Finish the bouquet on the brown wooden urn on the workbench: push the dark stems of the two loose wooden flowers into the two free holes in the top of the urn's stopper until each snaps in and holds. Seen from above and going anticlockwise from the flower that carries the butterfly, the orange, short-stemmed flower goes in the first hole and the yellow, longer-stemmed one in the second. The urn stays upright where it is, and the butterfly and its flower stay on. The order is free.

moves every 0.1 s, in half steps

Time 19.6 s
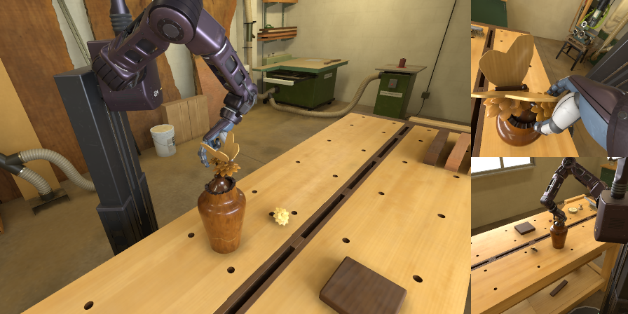C528 R484584400511594468401509492053t512506604i520571606m505572606r491536547l482535543e472494386

R499500502501500504500
R501500502502504508500
R502502501502510508500
R504502501503516503500e502504501
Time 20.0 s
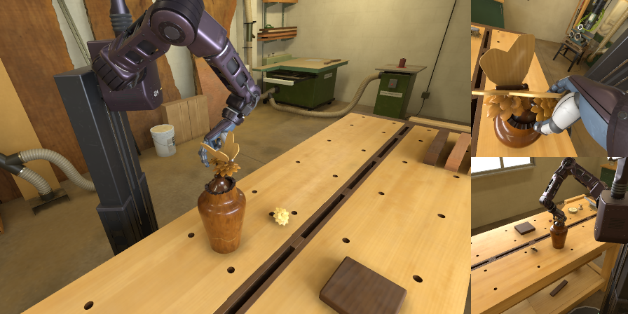C528 R484584400507595468400505496053t512506604i520571606m505572606r491536547l482535543e472495386

R503502503502520501500e505496509
R504500505500522500500
R504500505500520500500
R501500504500514500500
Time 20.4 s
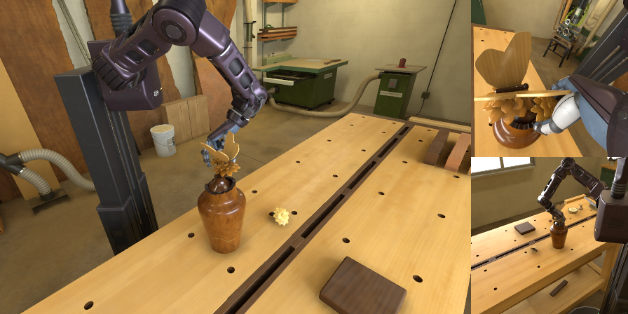C528 R486585400501595469401505510053t512506604i520571606m506572606r491536547l482535543e473495387

R501498502500508500500
hold
hold
hold
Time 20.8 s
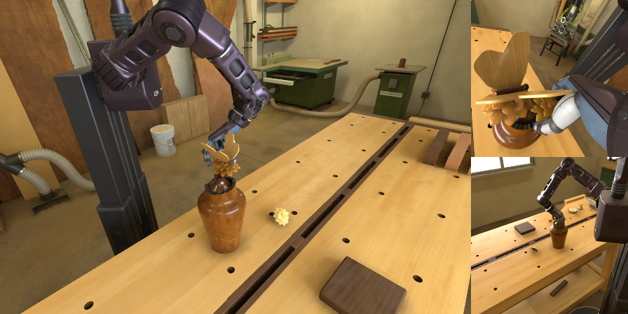C528 R486584400500595469401504514053t512506604i520571606m506572606r491536547l482535543e473496387

Rt501505500i500497500m500498500
Rt499500500i500499500m500499500
Rt500498500i500502500m500502500
Rt500496500i500505500m500504500
Rt500492500i500510500m500509500r500500501l500500501
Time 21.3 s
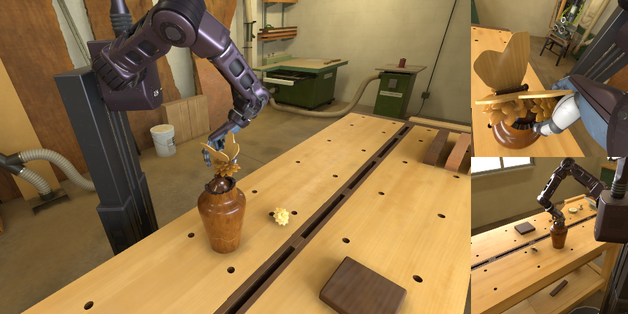C528 R486584400500595469401505514058t512503604i520573606m506574606r491536547l482535543e473496387

Rr501497503l501498502
Rt500496500i500505499r500498505l501498504
Rr500499503l500499503
R497498503498496494500r500500502l500500502e497488503
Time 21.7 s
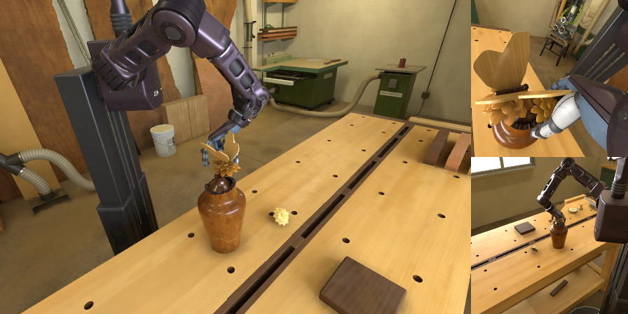C528 R486584400500595469401505514072t512497604i520581605m506582606r491534551l482533546e473496387

R495496504499488482500r500501503l500501503e487476500
R492492507501488475500
R486488510503496476500r500501503
R482486509505504480500r500500502l500500501
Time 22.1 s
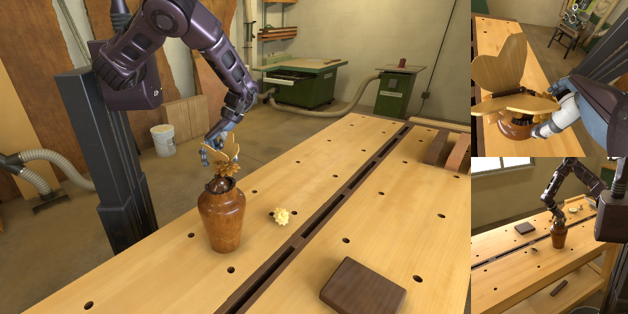C528 R485584401514594469402517508072t512497604i520581605m506582606r491535554l482534549e469490385

R479486508507508481500e461490466
R479488506510510485500r500499501e457498458
R478490502511510488500
R477492498514510492500
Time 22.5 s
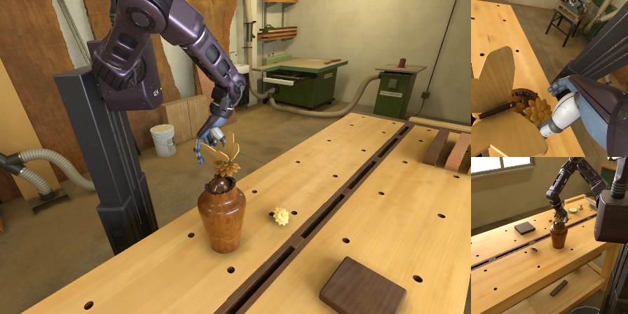C528 R481581402525593474406530516072t512497604i520581605m506582606r492534555l482534549e460489378

R478494496517512495500
R481494491522512498500
R484494488525514501500
R486496489521512502500
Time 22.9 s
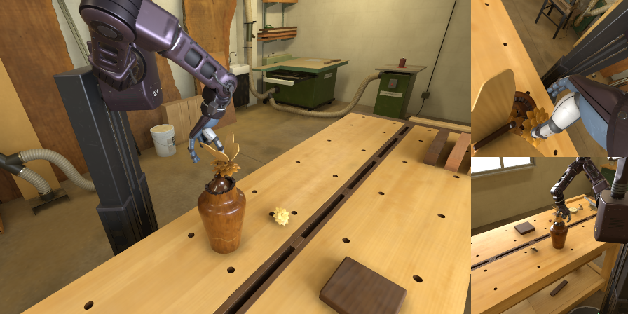C528 R478580400526595485408529527072t512497604i520581605m506582606r492534556l482534549e449493367

hold
R499498502502500501500
hold
hold
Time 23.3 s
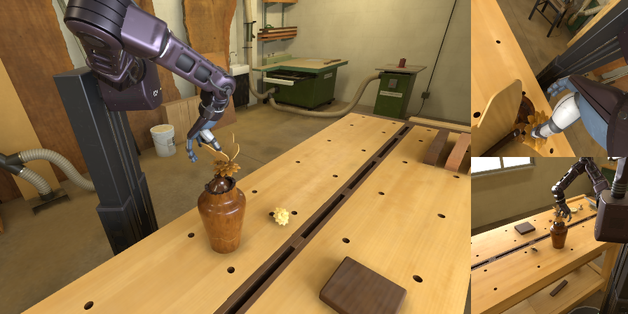C528 R476579400524597491409526532072t512497604i520581605m506582606r492534556l482534549e446495365

R501504502
R501508502
R501510502
R501508504
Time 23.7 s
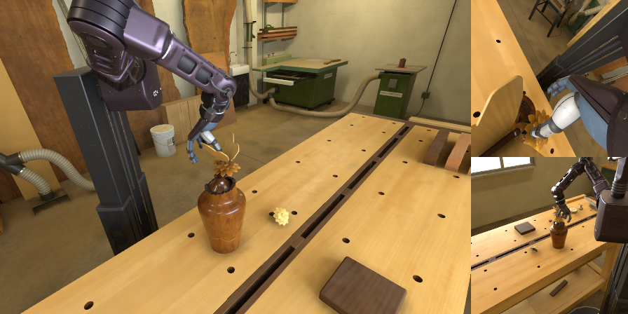C528 R477581399524597491409526532072t512497604i520581605m506582606r492534556l482534549e447495365

R501504502
R500502500
R499502498
R498502499
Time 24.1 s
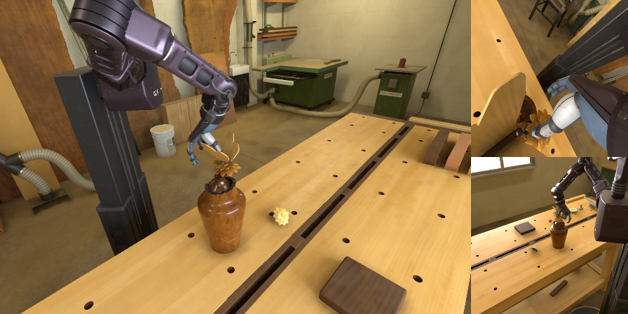C528 R477582399524597491409526532072t512497604i520581605m506582606r492534556l482534549e447495365

R498502499
R498502501
hold
hold
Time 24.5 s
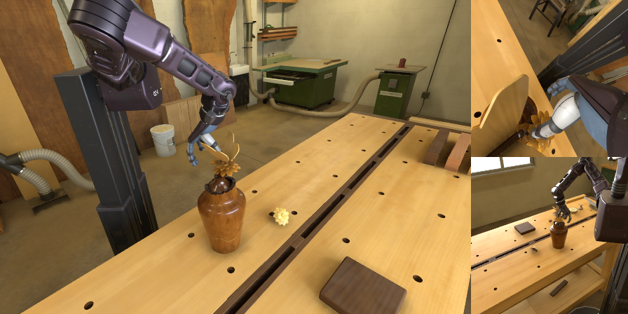C528 R477582399524597491409526532072t512496604i520581605m506582606r492534556l482534549e447496365

Rt501501501
Rt501502501
R501502502
R499504502t502503500
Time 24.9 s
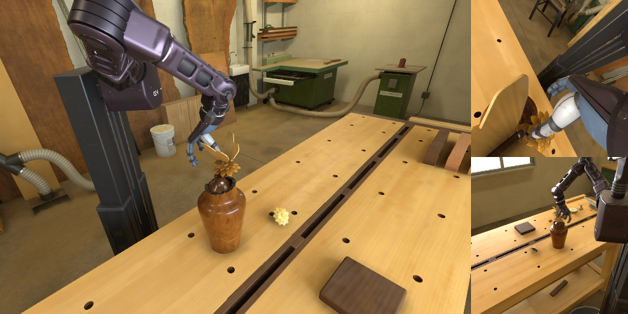C528 R477582399524597491409526532073t512496605i520581605m506582606r492534556l482534549e447496365

R499506502
R499506502
Rt502504501
hold
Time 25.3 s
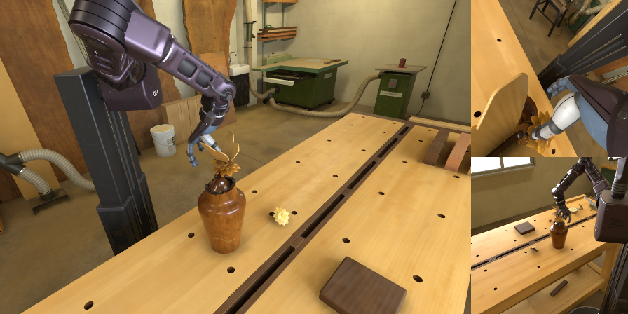C528 R477583399525596491409526532074t512495604i520581605m506582606r492534556l482534549e447496365

Rt503506501
Rt503506501
Rt503506501
Rt503506501
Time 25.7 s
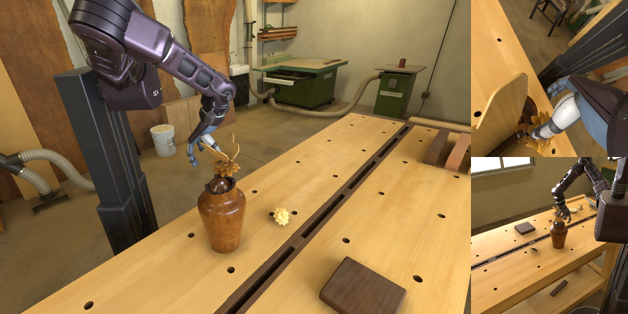C528 R477582399525596491409527532073t512496604i520581605m506582606r492534556l482534549e447496365

R498504501t503507501
R498504499t504507501
R497504497
R497504497t504507502
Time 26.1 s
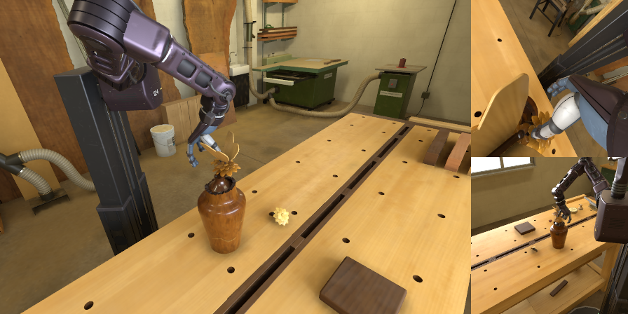C528 R476583399525596491409527532072t511496604i520581605m506582606r492534556l482534549e446496365

R497506497
R497506497t505507502
R499508496
Rt507508501
Rt507509501
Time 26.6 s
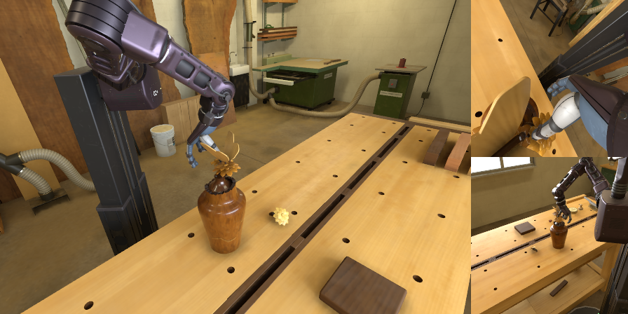C528 R476583398526596491409527532073t510496604i520581605m506582606r492534556l482534549e446496364

Rt508509501
hold
Rt509510502
R498506501
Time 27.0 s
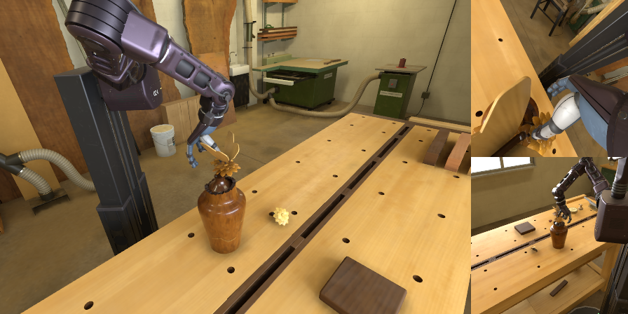C528 R476583398526596491409528532073t510496604i520581605m506582606r492534556l482534549e446496364

R499502502t509510502
R501498504t509511502
R501494504
R498486507t506509501
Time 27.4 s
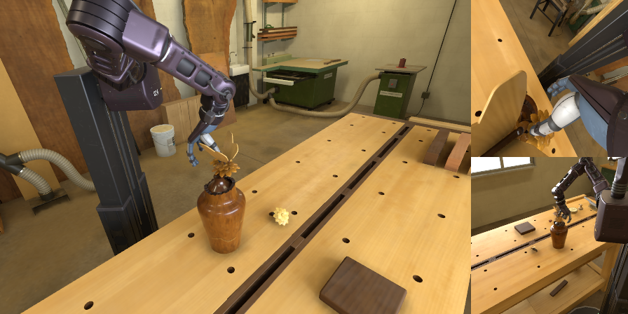C528 R477582399525596491409527532069t516500605i520581605m506582606r492534556l482534549e446496365

R495478512t504507500
R495480512t498499499
R496488509t494493499
Rt494492499
